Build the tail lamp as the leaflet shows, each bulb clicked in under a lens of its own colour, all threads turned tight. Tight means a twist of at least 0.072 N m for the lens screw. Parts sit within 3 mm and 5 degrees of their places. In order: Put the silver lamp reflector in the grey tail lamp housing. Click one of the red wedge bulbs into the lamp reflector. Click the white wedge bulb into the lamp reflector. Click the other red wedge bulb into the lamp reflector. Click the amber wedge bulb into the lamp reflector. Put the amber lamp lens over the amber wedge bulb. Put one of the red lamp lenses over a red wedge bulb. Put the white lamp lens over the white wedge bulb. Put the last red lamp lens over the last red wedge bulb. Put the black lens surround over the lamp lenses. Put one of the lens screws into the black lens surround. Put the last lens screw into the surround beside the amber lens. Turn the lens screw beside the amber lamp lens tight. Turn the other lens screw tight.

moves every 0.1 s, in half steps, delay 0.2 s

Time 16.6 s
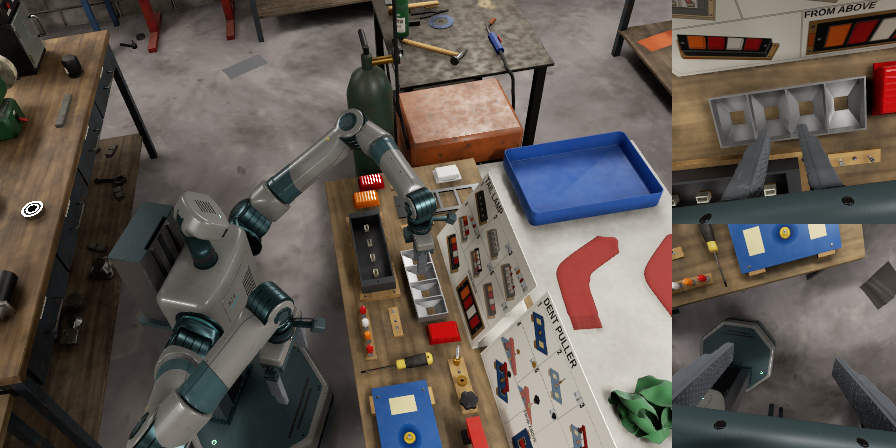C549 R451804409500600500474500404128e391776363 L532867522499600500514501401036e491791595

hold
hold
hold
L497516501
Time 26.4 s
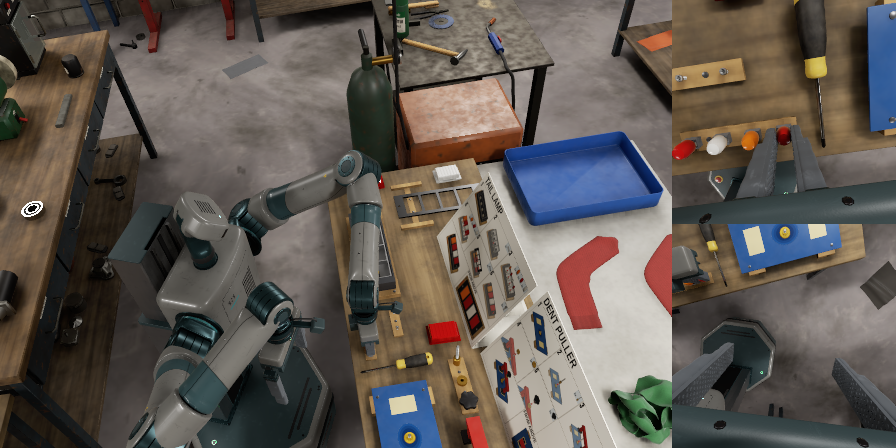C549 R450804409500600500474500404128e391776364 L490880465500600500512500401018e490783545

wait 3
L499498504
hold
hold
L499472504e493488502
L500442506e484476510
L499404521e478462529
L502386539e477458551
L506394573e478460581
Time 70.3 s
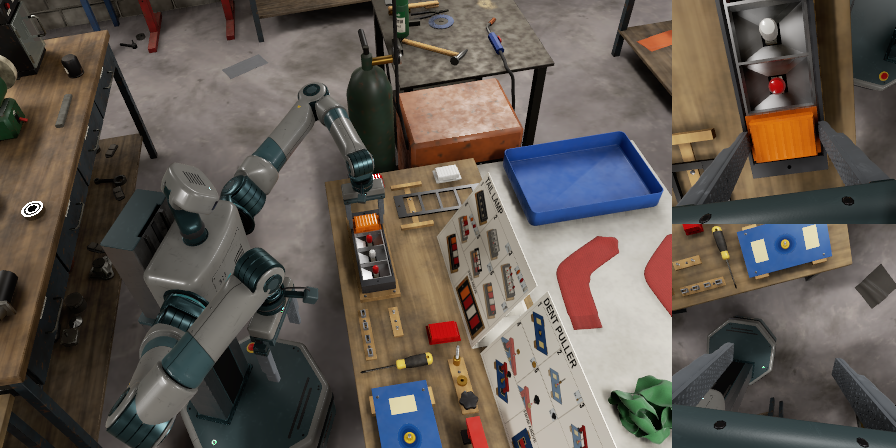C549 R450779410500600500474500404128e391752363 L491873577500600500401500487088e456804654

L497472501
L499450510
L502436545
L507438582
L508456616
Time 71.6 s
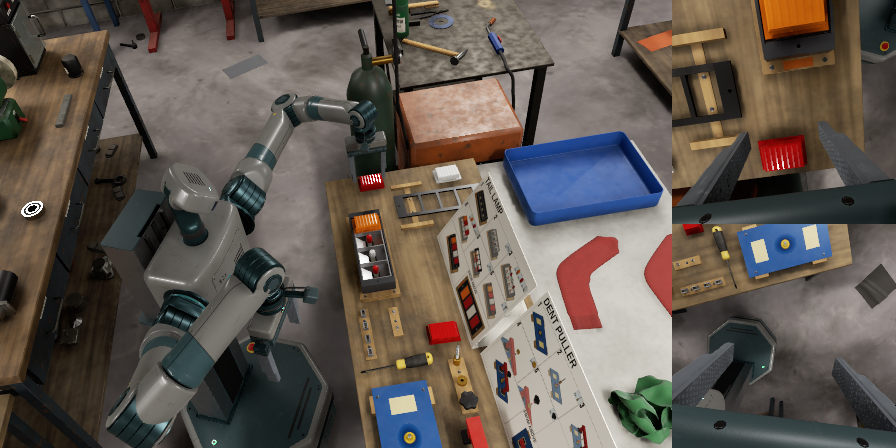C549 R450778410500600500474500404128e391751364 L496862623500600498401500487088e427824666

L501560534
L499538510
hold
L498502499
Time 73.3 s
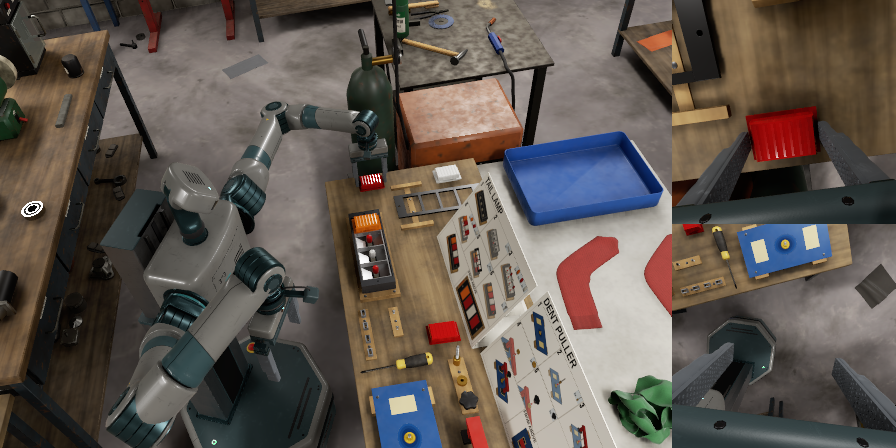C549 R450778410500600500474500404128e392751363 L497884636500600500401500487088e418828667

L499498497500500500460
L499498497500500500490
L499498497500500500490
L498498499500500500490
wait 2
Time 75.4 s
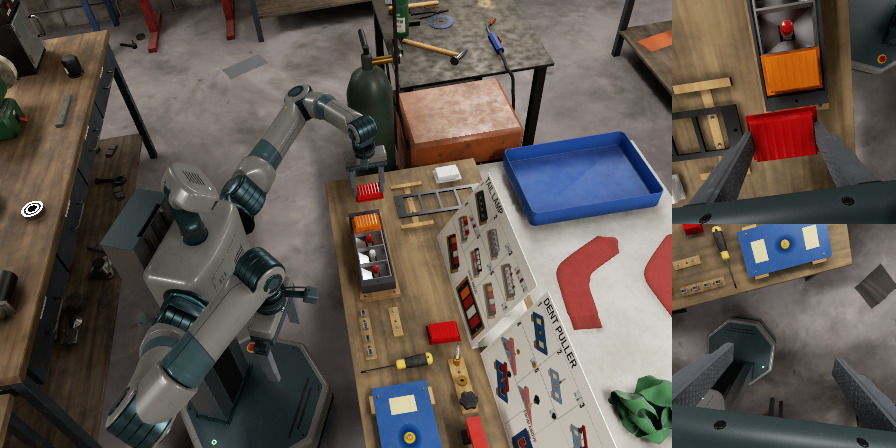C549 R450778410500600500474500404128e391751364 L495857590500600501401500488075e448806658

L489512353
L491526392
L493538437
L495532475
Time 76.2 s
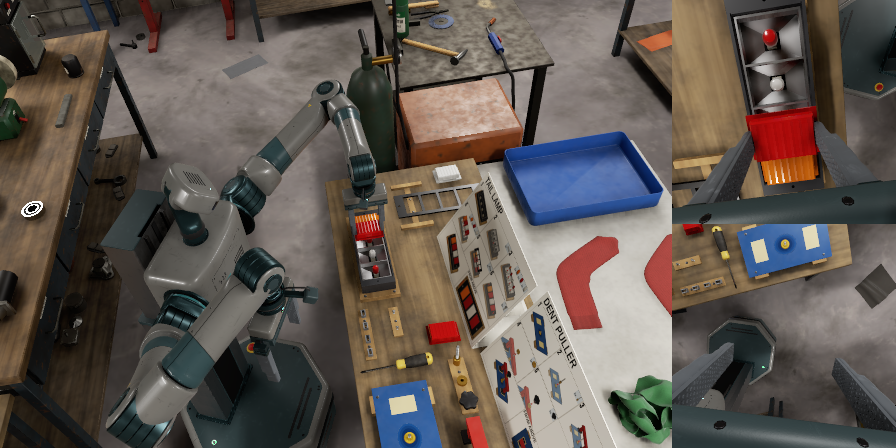C549 R450778410500600500474500404128e391751364 L493863561500600500401500488075e469794643

L499508497e504494495
L501518498
L500526500
L498530499
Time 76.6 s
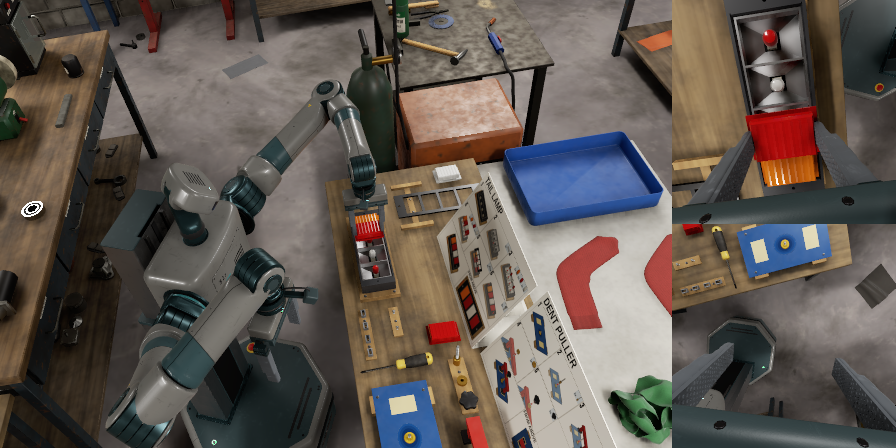C549 R450778409500600500474500404128e391751363 L493865561500600500401500488075e469794643

L498528499
L498524499
L498518499
L498514499
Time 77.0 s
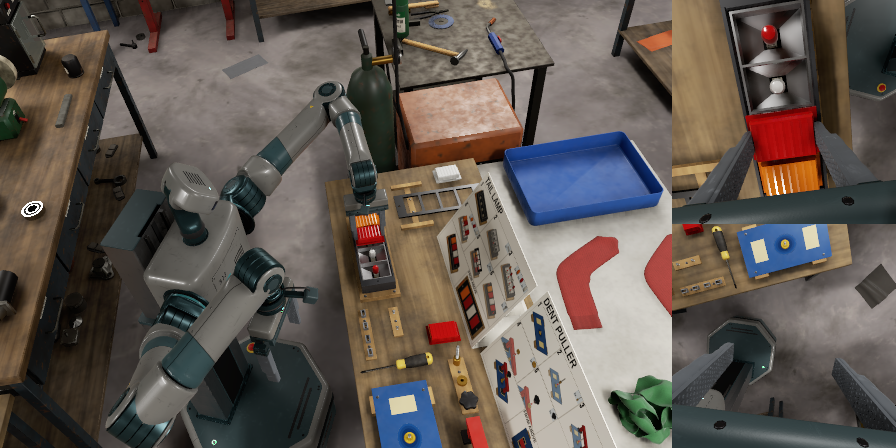C549 R450778409500600500474500404128e391751363 L493870561500600500401500488075e470796642

L497512501
L497510503
hold
hold
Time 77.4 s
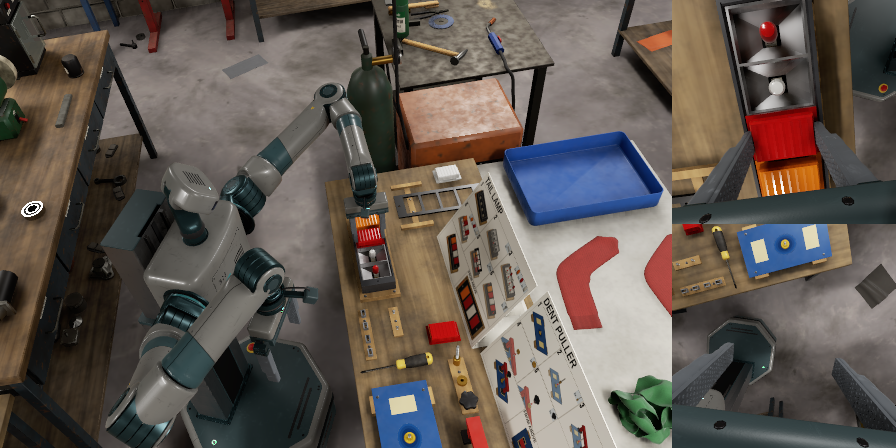C549 R450778409500600500474500404128e391751363 L493873561500600500401500488075e470797643

hold
L498502499500500500513
hold
hold
hold
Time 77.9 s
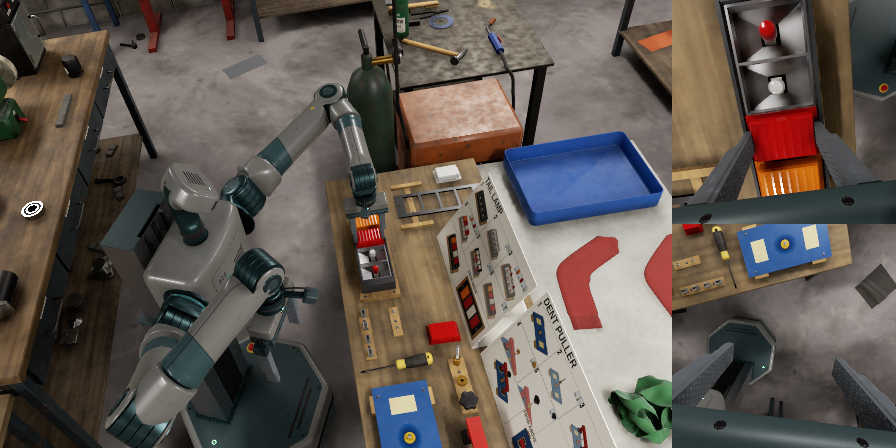C549 R450779409500600500474500404128e391751363 L493873561500600500401500488088e470798643

L499482502
L501456504
L520438523
L548434553
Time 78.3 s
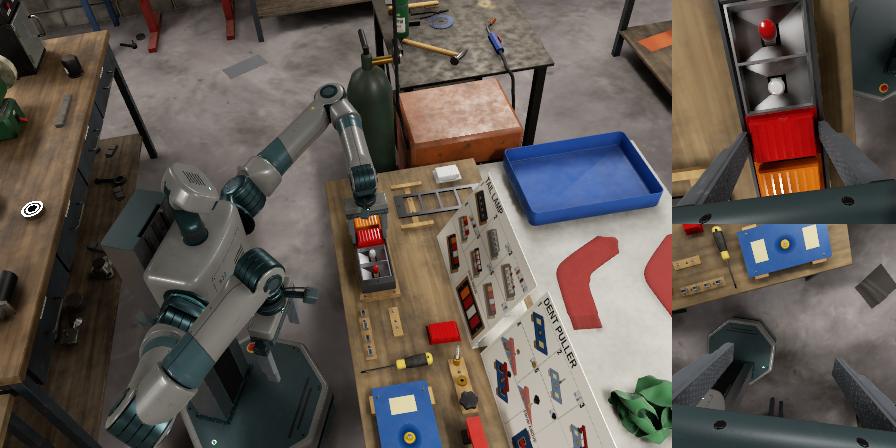C549 R450779409500600500474500404128e391751363 L493872561500600500401500488088e470797643

L573448585e461504529
L590468603
L598484612502498501500
L599494615
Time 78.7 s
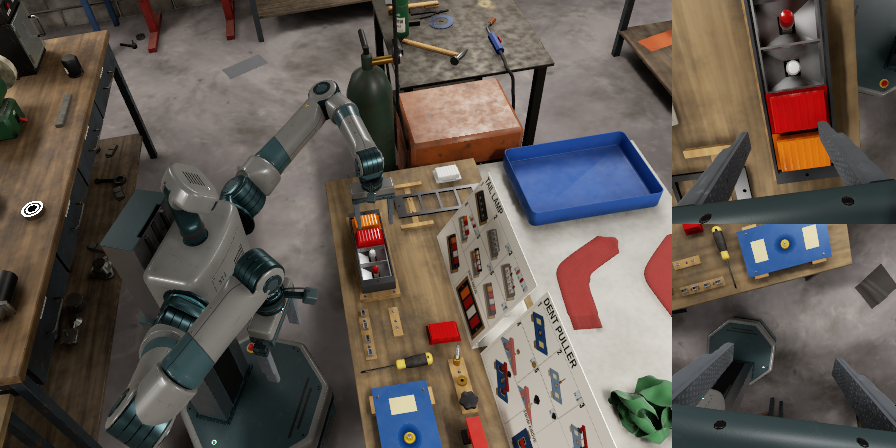C549 R450779409500600500474500404128e391752363 L503861571500600499401500488088e463797648

L600498613
L600500613e497506503
L601500615e506498496
L601498615
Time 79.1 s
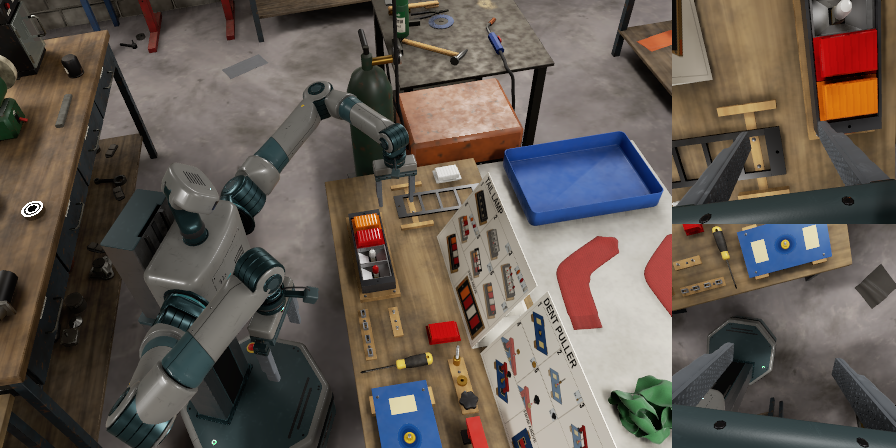C549 R450778410500600500474500404128e391752364 L521860592499600499401499487088e461801651

L602498613
L602500613
L602502613
L602506613e553490454
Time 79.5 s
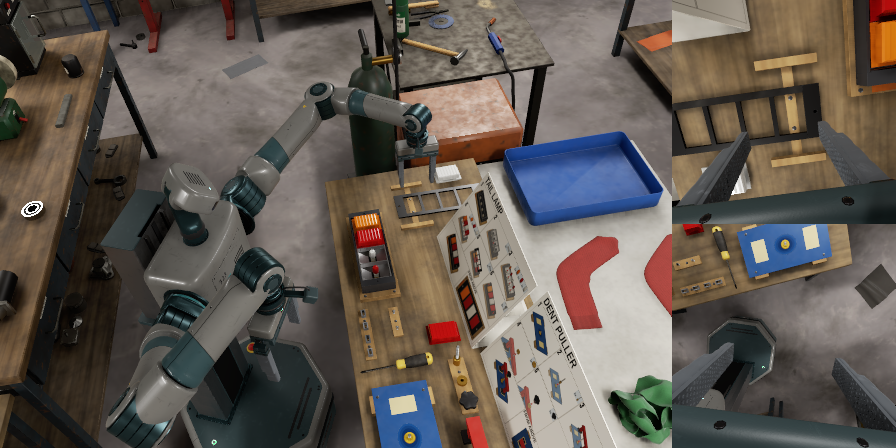C549 R450778410500600500474500404128e391752364 L540860612498600499401498487088e464800648

L596520607e564494445
L588542598503498497500e569508438
L566560574e557522447
L538566544
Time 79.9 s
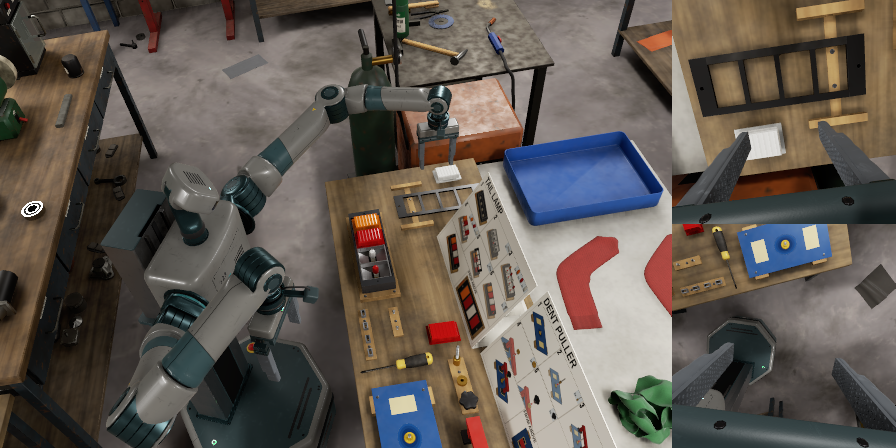C549 R450778410500600500474500404128e391751363 L558862632498600498401498487088e475799639

L515552518
L503530503
hold
hold
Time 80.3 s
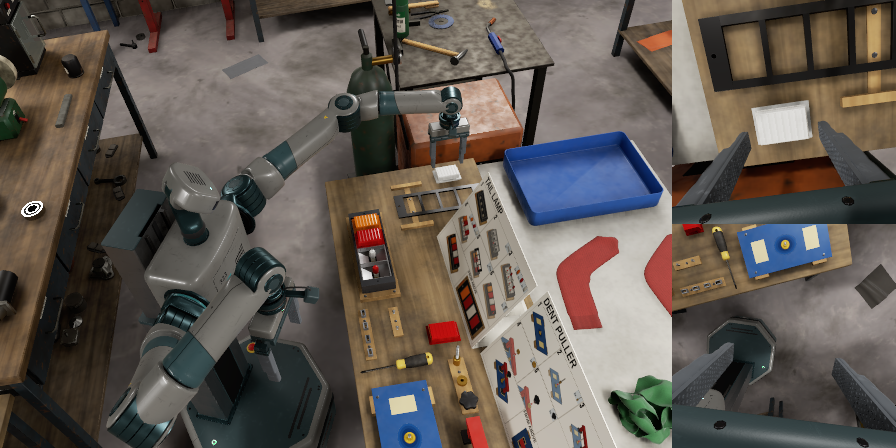C549 R451778410500600500474500404128e391751363 L564873640499600499401499486088e480803635

hold
L498498499
L498504499
L496518499501500498500
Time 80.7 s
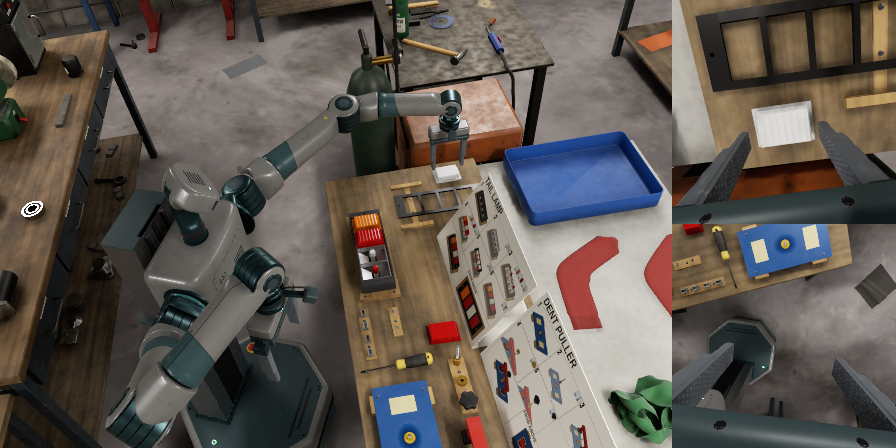C549 R450778410500600500474500404128e391751363 L565874639500600500401500486088e480804635

L497532497
L496540499
L498538499
L498530499
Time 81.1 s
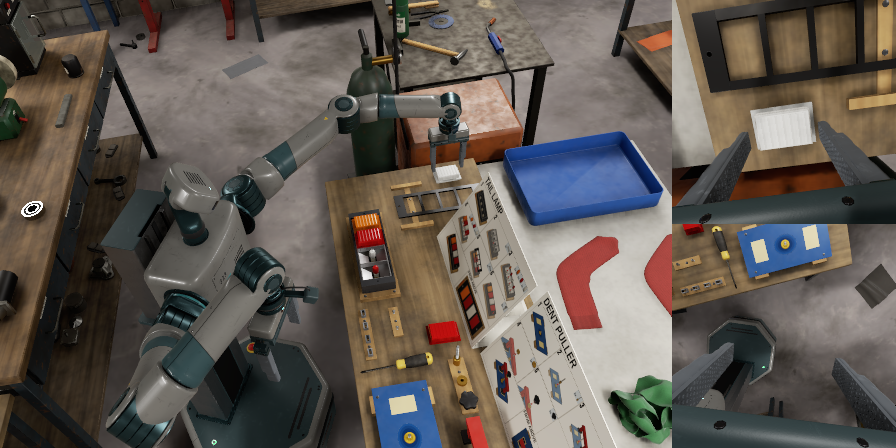C549 R450778410500600500474500404128e391751363 L565878639500600500401500486088e479806636

L499518497
hold
hold
hold
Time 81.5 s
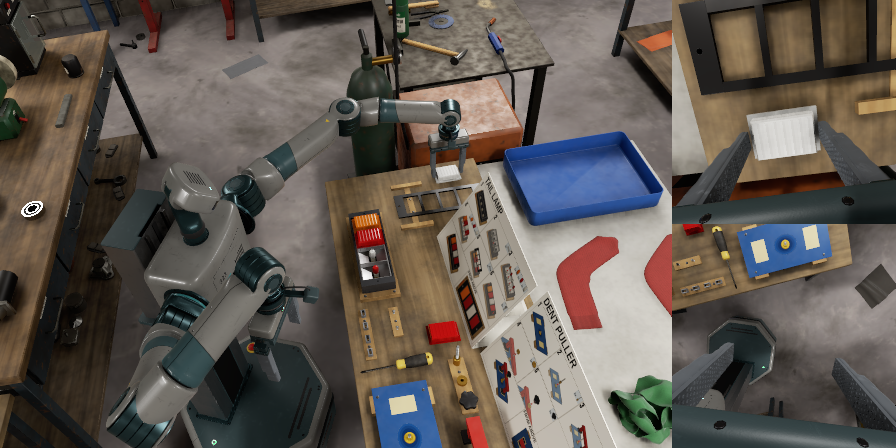C549 R450778410500600500474500404128e391751363 L565884639500600500401500486088e480808636

L496496499500500500460
L498498499500500500460
L498498499500500500460
L498496499500500500490
L496496499500500500490
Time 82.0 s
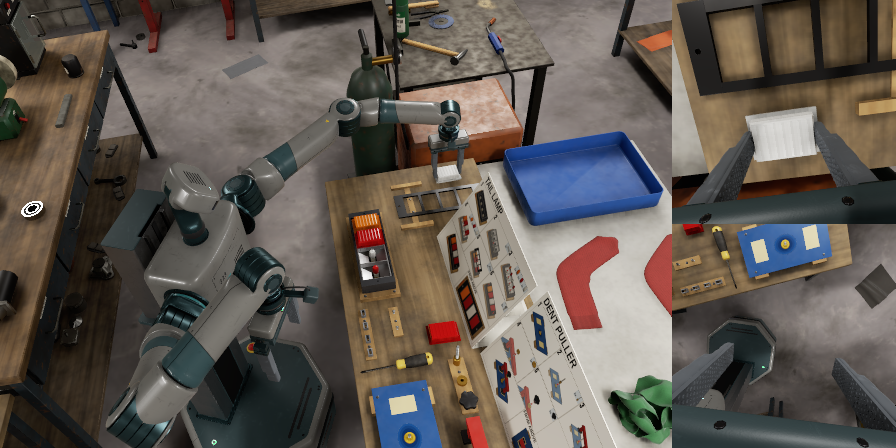C549 R450778410500600500474500404128e391751363 L565884639500600500401500486075e480808636

L496496499500500500490
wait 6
L497496497
hold
hold
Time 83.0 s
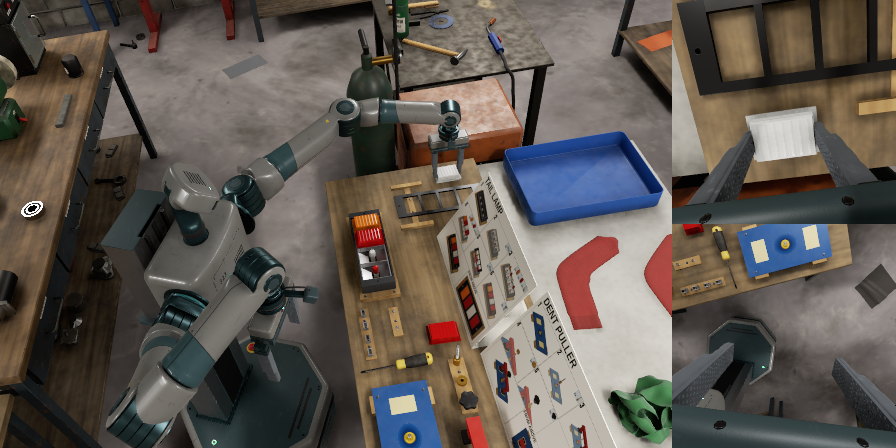C549 R450778410500600500474500404128e391751363 L565884639500600500401500486075e480808636

hold
L496466499
L495434496
L485396482e491454503
L470378463e477446512
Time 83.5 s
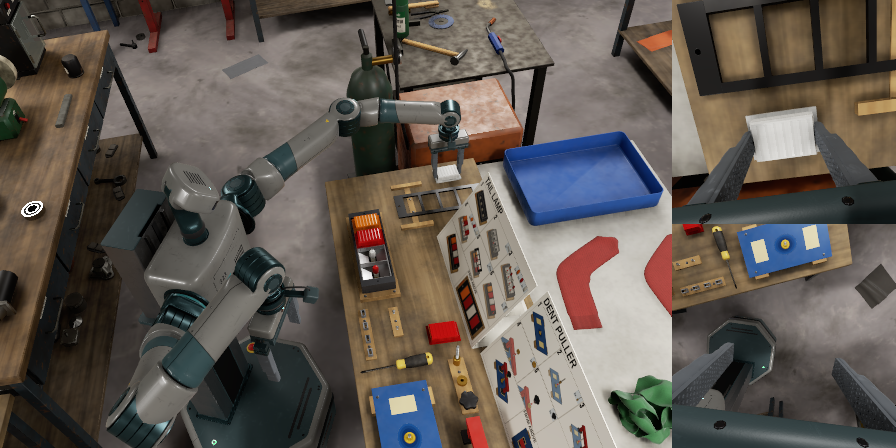C549 R451778410500600500474500404128e391751363 L565881639500600500401500486075e479806636

L450386433e465452524
L431410408e456466532
L416446390
L407472379
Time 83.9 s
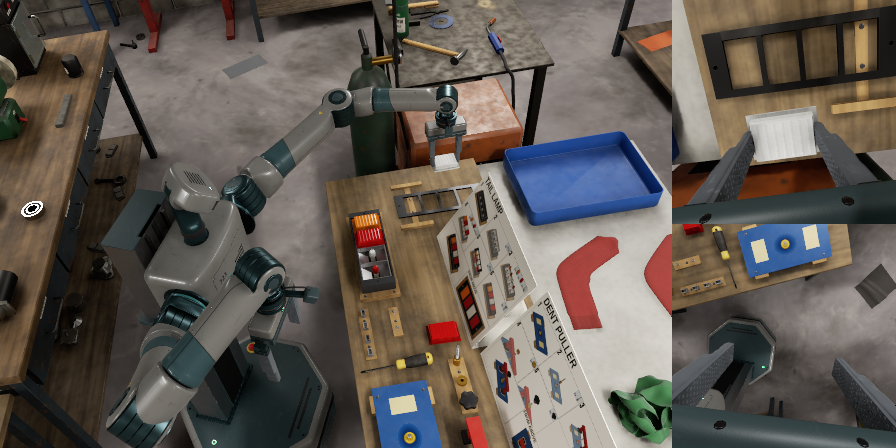C549 R450778410500600500474500404128e391751363 L559862632501600501401501486075e472798641

L404488374
L403496372497502501500
L403498372e489496507
L403500372e498490499
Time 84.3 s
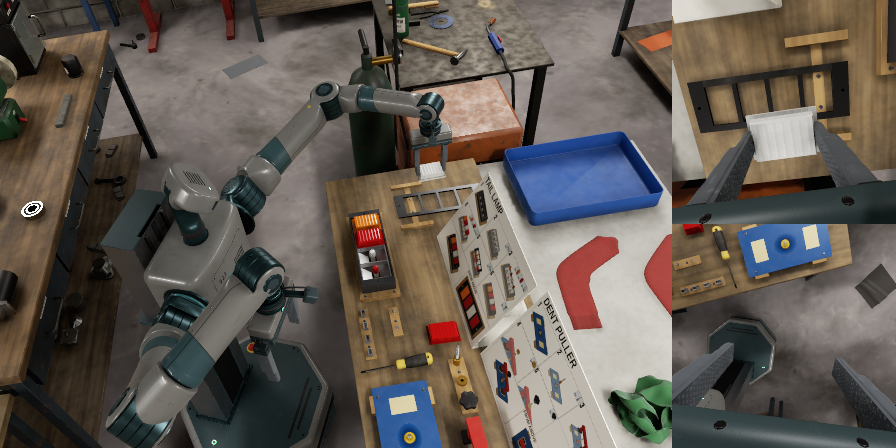C549 R450778410500600500474500404128e391751364 L543856610501600501401501486075e465798647

L402500373e507486492
L402500373e519484481
L403500372e525476475
L404498370
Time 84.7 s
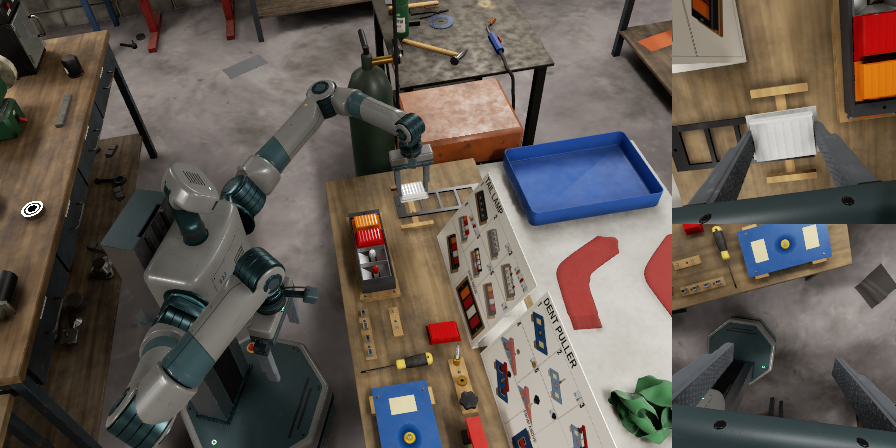C549 R450778410500600500474500404128e391751364 L526857588502600501401502487075e465796646

L403500372
L403502372499502504500
L404506374e558462433
L410512382e557460428
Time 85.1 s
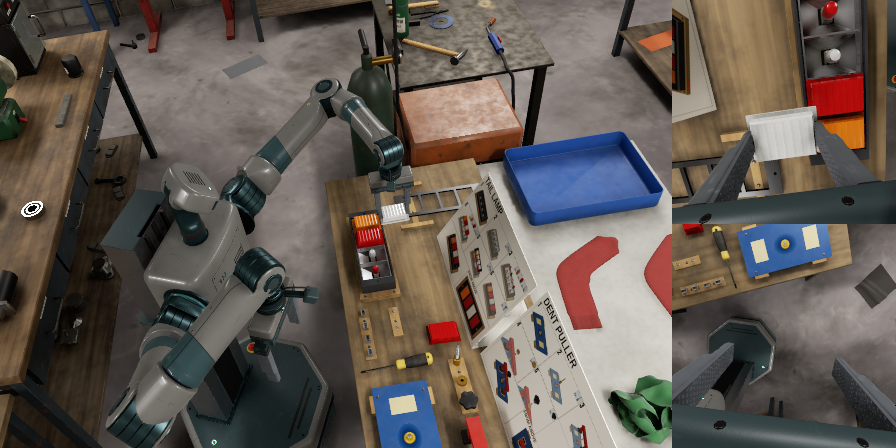C549 R450778409500600500474500404128e391751363 L510857565502600501401502487075e472791639

L433526415
L459538451
L482532479
L492518493
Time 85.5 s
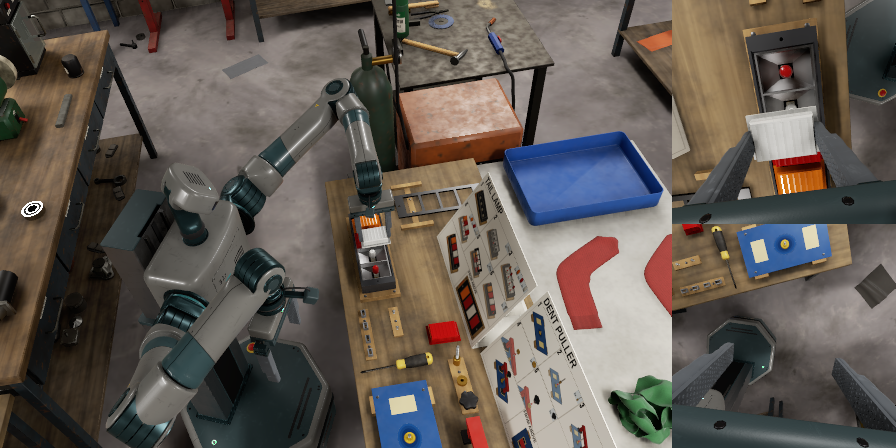C549 R450779409500600500474500404128e391751363 L496860547501600502401501488075e480786629

L496504499
hold
hold
hold
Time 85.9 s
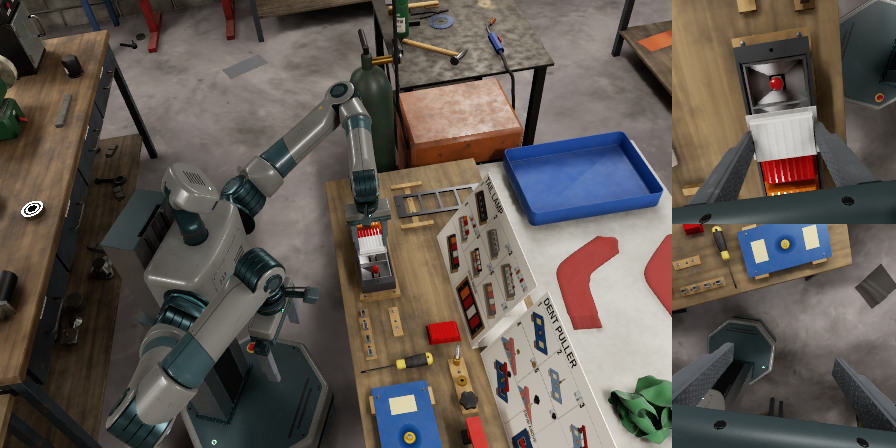C549 R450778410500600500474500404128e391751363 L495863546500600501401500488075e481787629

hold
L499500502
hold
L499500502
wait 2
L500508500
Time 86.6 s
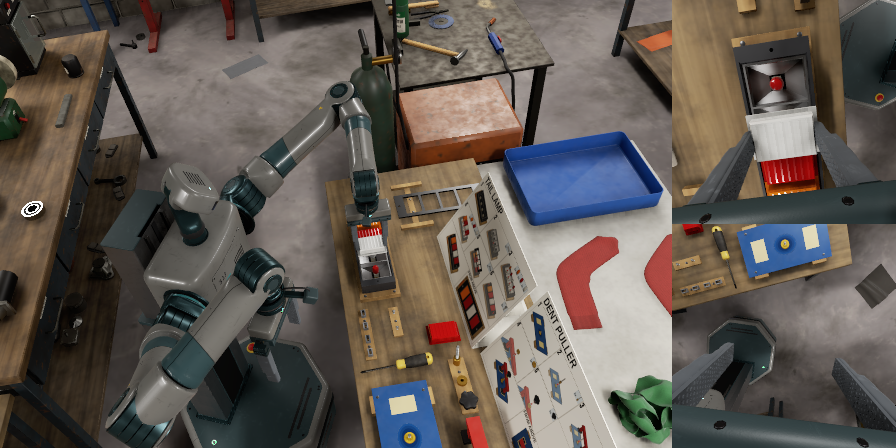C549 R450778409500600500474500404128e391751363 L495863546500600501401500488075e481787629

L500516500498500499500
L500526500
L500528500
L498528499
L498524499
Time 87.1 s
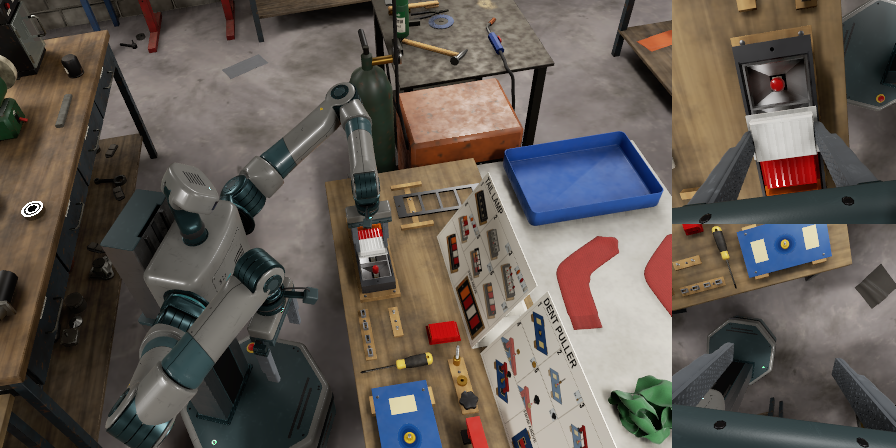C549 R450778409500600500474500404128e391751363 L495867546500600500401500488075e481789629

L498518499
L497514501
L497512501
L497510503
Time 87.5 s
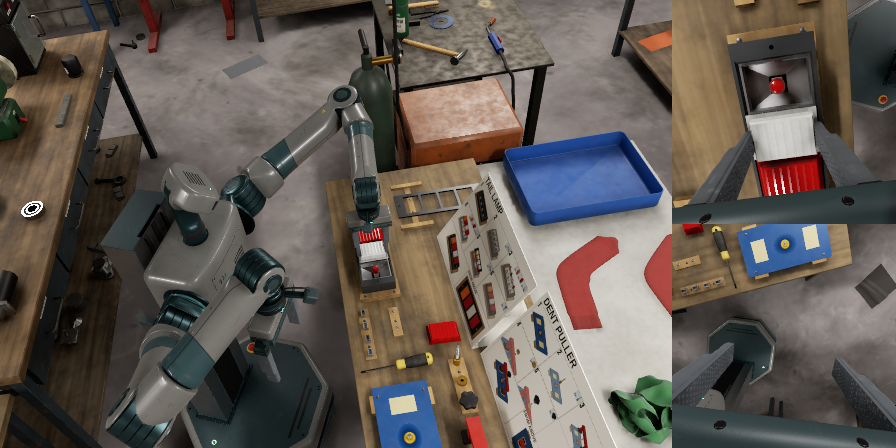C549 R450779409500600500474500404128e391751363 L495871546500600500401500488075e482791629

hold
hold
hold
L497502501500500500513
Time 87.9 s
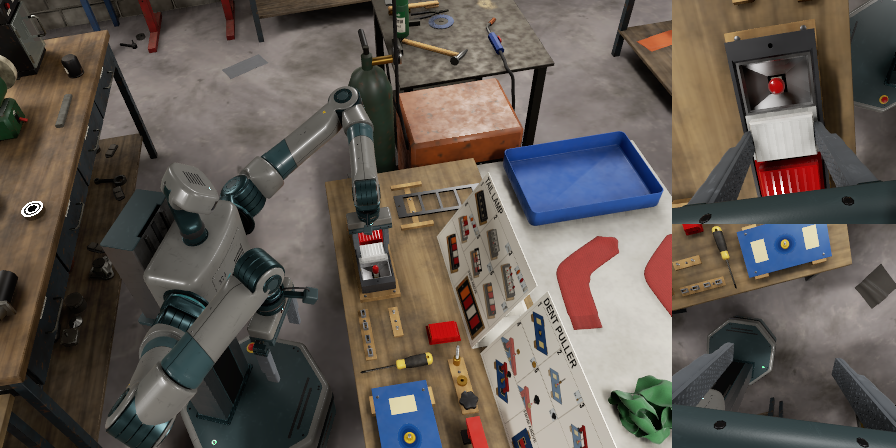C549 R450779409500600500474500404128e391751363 L495872546500600500401500488075e482792629

hold
hold
hold
L498494499
L500474500e496484499
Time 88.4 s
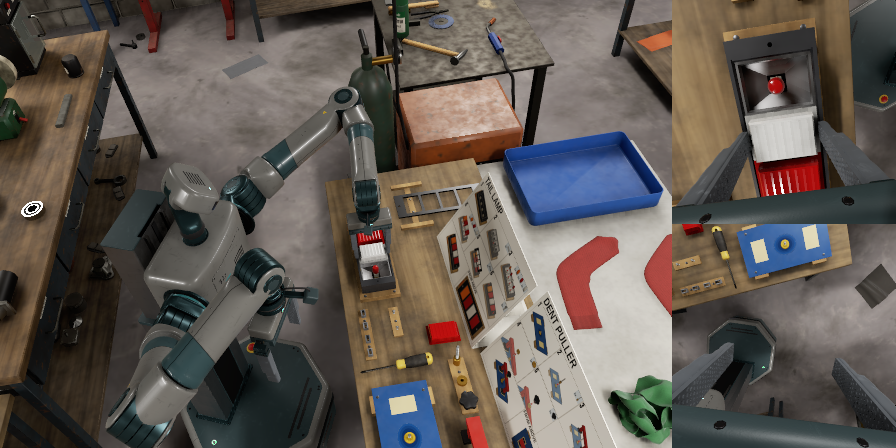C549 R450779409500600500474500404128e391751363 L495873546500600500401500488088e483792629

L504450493e496470492
L524436466
L545438433
L565454403
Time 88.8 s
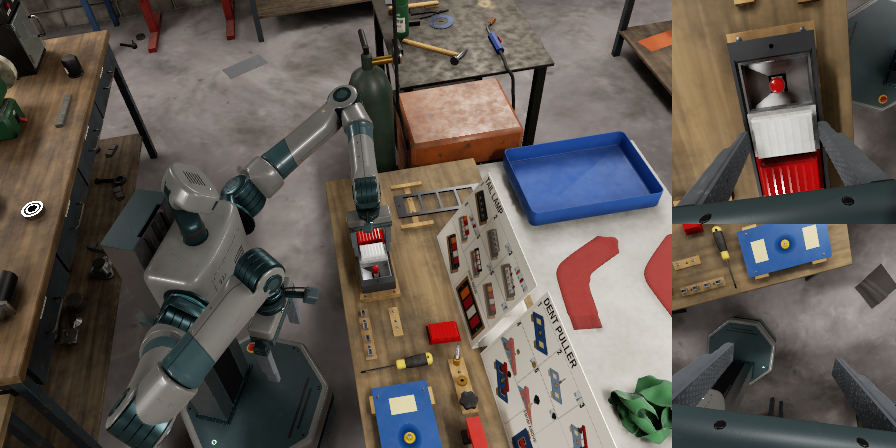C549 R450778409500600500474500404128e391752364 L496868545500600500401500488088e482788627

L574472390500502500500
L578488384e561480379
L578496384e555488377
L580498385499502497500e549494377
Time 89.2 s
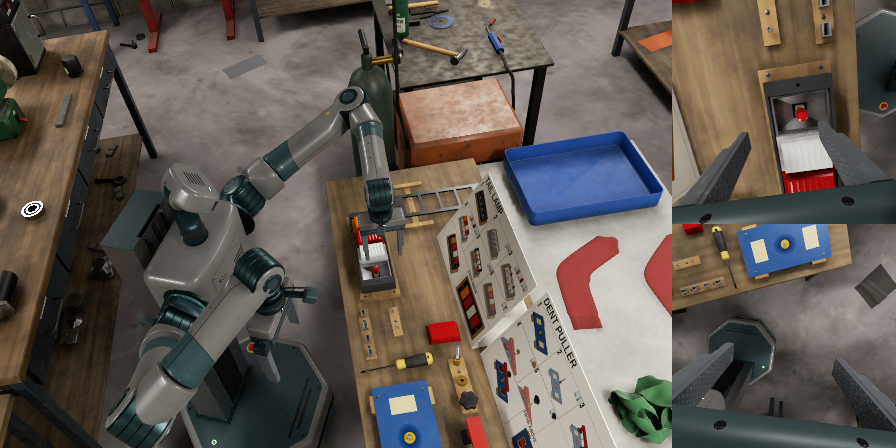C549 R450779409500600500474500404128e391752364 L508860528499600500401499488088e493782608

L580500385e545504376
L580498385499502497500e539510374
L580500385499502497500e533516372
L582506386e528524370
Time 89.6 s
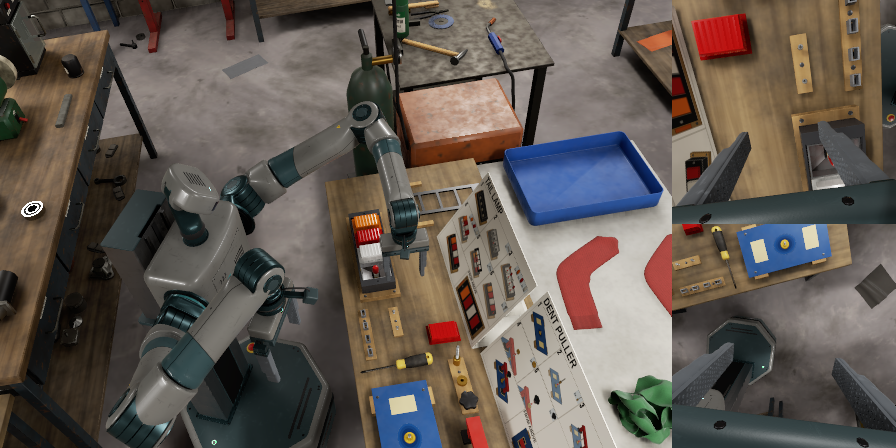C549 R450778409500600500474500404128e391751363 L522860507499600500401499489088e501782586

L578516389499502497500e522530368
L571536399e517540377
L559556416e513552395
L538566449e510550432
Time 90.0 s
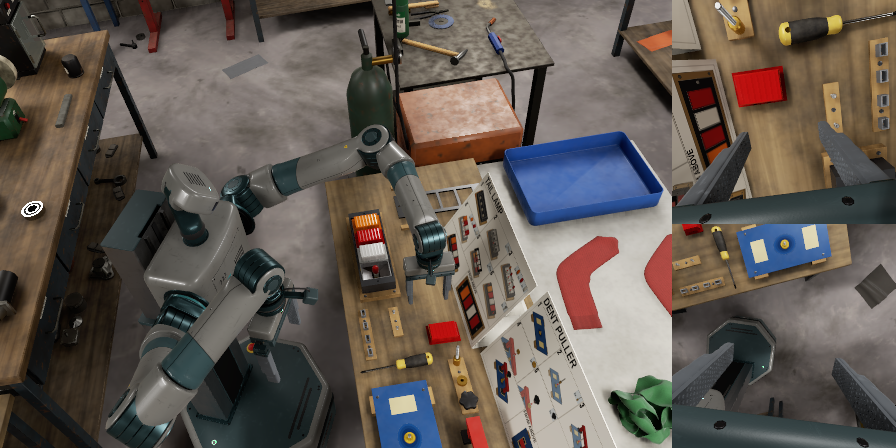C549 R450779409500600500474500404128e391751363 L537862486499600501400499491088e505786562

L519560479
L507538498
hold
hold
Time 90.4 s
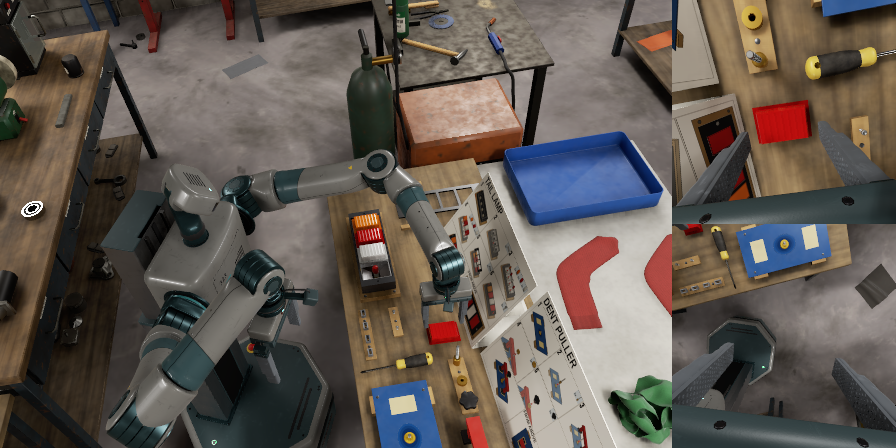C549 R450779409500600500474500404128e391752364 L543872477499600501400499491088e506794553

hold
hold
hold
hold
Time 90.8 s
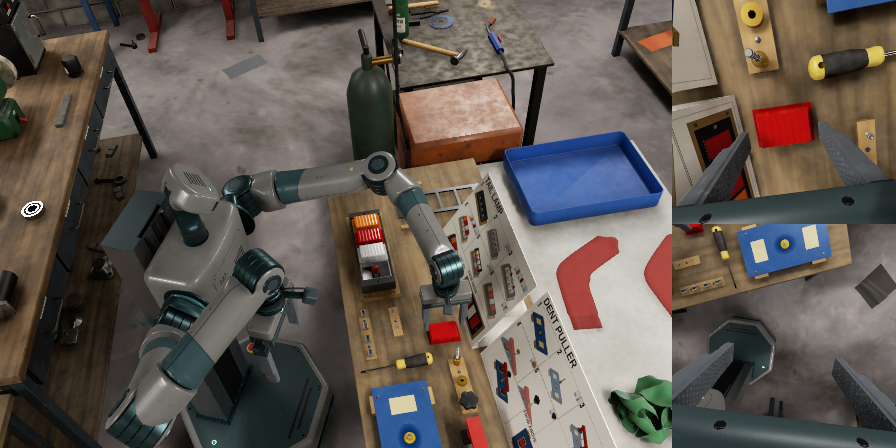C549 R450779409500600500474500404128e391752364 L543874477500600500400500491088e507794554

L499498504
L498498506
hold
hold
hold
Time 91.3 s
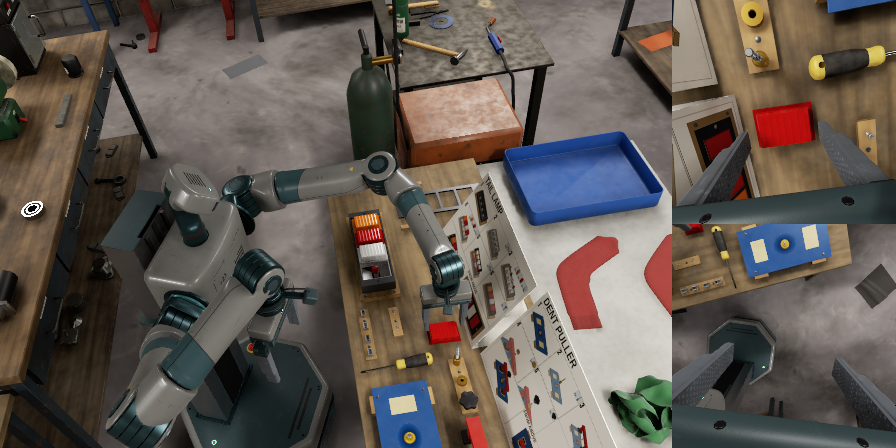C549 R450779409500600500474500404128e391752364 L543874478500600500400500491088e507794554

L497512503
L497528503
L497540503
L499542502
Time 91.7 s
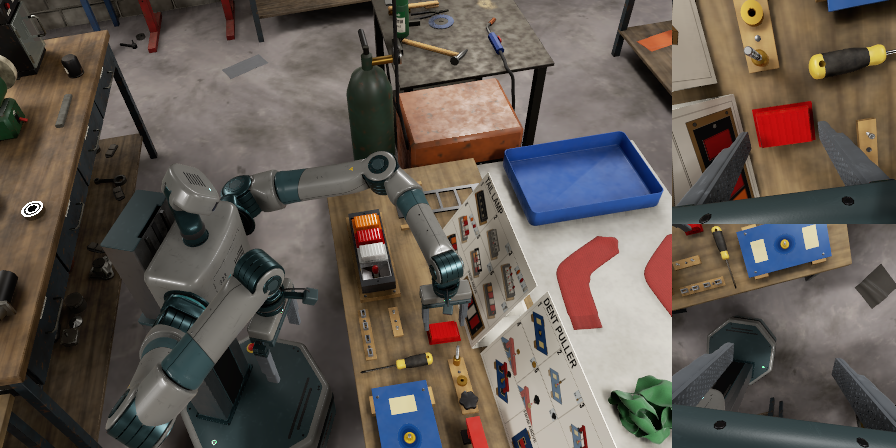C549 R450779409500600500474500404128e391752364 L543876478500600500400500491088e507795554

L499536502
L497528501
L497516503
hold
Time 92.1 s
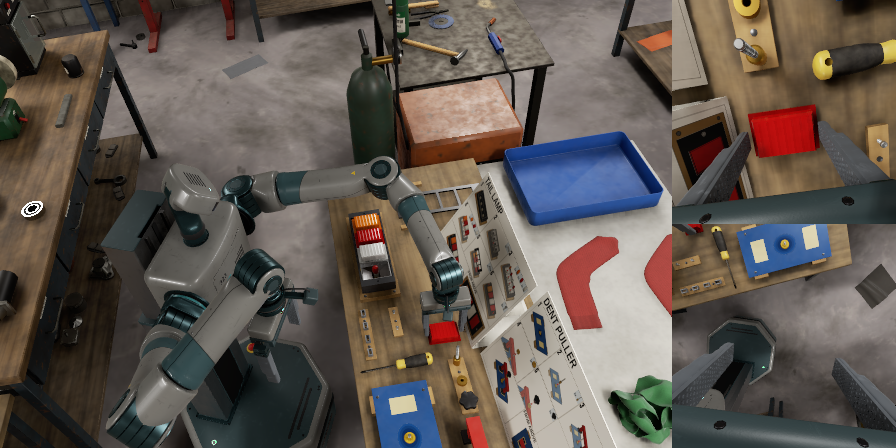C549 R450779409500600500474500404128e391752364 L543883478500600500400500491088e508799554

hold
L497498501498500499460
L497498501498500499460
L499498502500500500460
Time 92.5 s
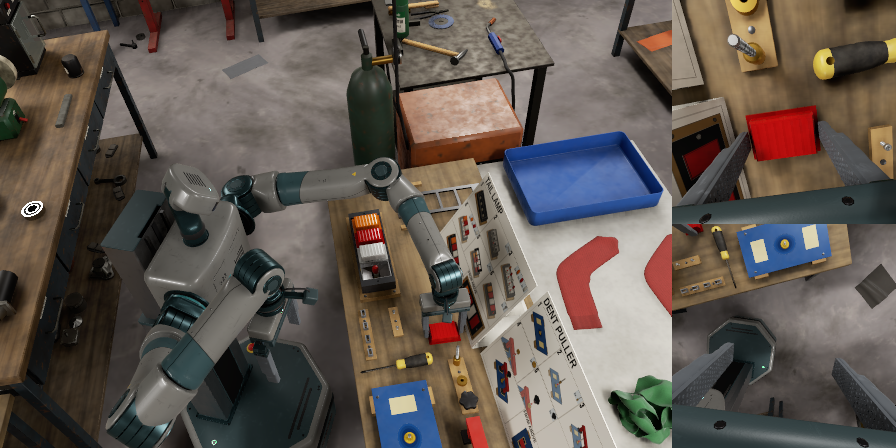C549 R450779409500600500474500404128e391752364 L543884478500600500400500491083e508800554

L499498502500500500490
L499498502500500500490
L497498501500500500490
hold
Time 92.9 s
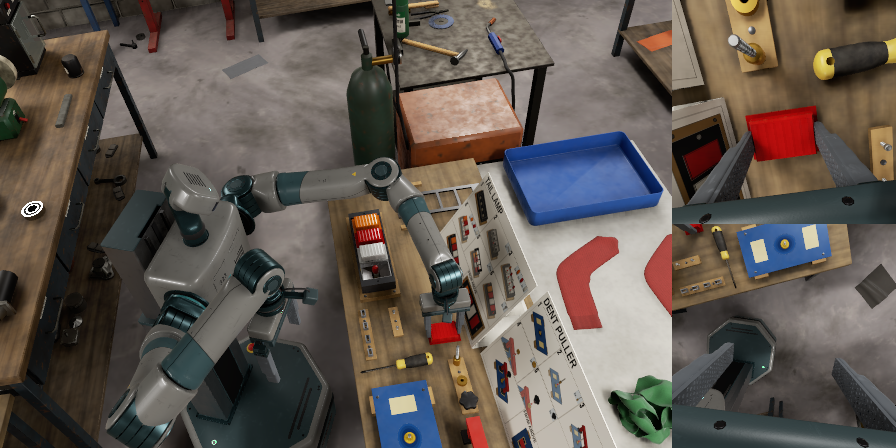C549 R450779409500600500474500404128e391752364 L543884478500600500400500491075e508800554

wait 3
L499470504e497482497
L496440505e493464502
L487402515e490446518
L473384531e486434536
L452388556
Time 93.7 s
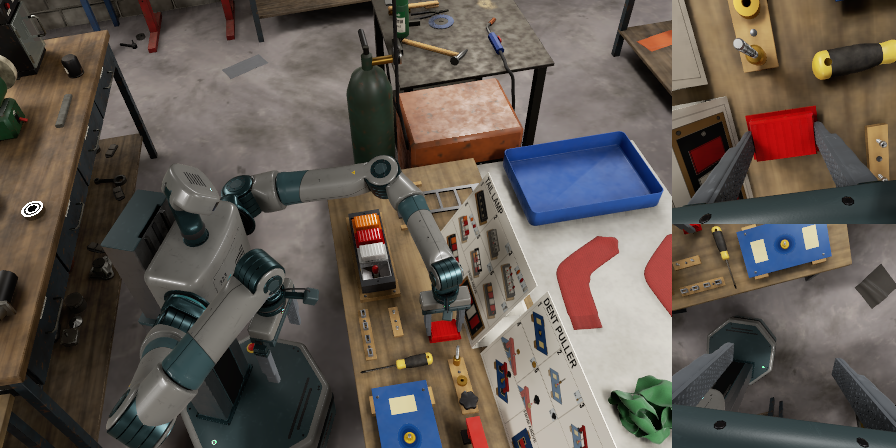C549 R450779409500600500474500404128e391751363 L543878478500600500400500491075e507794555

L432408581
L415440599499498502500
L405466610e475468620
L401488615501498503500e471478621
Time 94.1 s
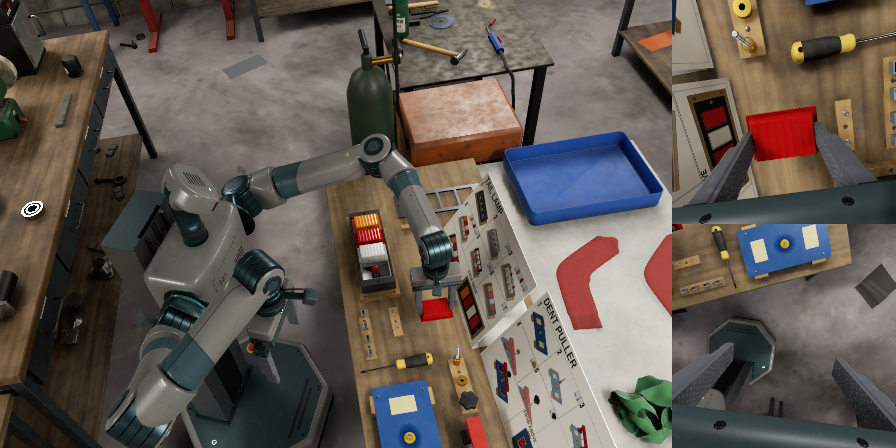C549 R450779409500600500474500404128e391751363 L534859488501600499400501491075e503783571

L399496616501498503500e467486620
L399500614501498503500e464496617
L399502614501498503500e459500613
L400508613e456508610
